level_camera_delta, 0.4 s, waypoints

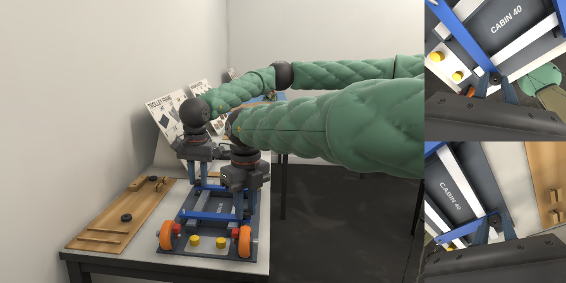R -54 367 811, 0 100 0, -92 0 38, 27. L 68 366 624, 0 100 0, 86 0 51, 26. Base. Camera 1218, -1 29 96, 100 3 0

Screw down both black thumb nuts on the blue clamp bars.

R501499499500496500515 L501500501500496500515 B500500500
